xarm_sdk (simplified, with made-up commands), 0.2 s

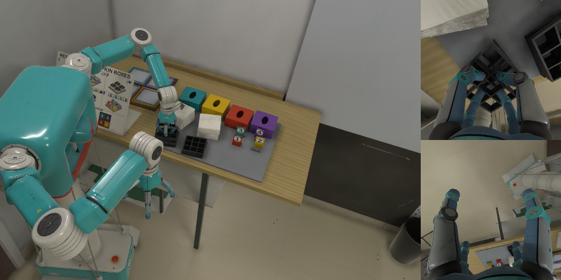R 417 -260 1136, 0 0 -100, -15 99 0, 126, tips 0 -73 124, 73 0 123, 0 73 123, -72 0 123. L 400 301 882, 0 0 -100, 100 0 0, 32, tips 0 21 123, 22 0 123, 0 -24 123, -24 0 123. Base. Camera 554 -893 2023, 3 71 -70, 99 5 9
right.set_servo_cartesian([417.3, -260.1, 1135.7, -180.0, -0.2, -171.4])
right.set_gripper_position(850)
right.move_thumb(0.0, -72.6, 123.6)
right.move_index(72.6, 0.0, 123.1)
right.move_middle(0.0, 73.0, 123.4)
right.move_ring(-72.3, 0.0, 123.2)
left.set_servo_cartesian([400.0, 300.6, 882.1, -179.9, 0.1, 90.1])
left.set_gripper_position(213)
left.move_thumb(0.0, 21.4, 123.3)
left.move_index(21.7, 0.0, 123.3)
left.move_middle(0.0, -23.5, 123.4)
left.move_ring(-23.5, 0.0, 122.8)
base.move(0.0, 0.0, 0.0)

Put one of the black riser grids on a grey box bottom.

right.set_servo_cartesian([416.9, -260.0, 1135.8, -180.0, -0.1, -171.4])
right.set_gripper_position(847)
right.move_thumb(0.0, -72.5, 123.6)
right.move_index(72.1, 0.0, 123.2)
right.move_middle(0.0, 72.5, 123.6)
right.move_ring(-72.0, 0.0, 123.4)
left.set_servo_cartesian([397.1, 317.5, 913.1, -179.9, 0.1, 89.3])
left.set_gripper_position(110)
left.move_thumb(0.0, 16.6, 121.4)
left.move_index(16.1, 0.0, 121.1)
left.move_middle(0.0, -15.8, 120.8)
left.move_ring(-17.1, 0.0, 120.5)
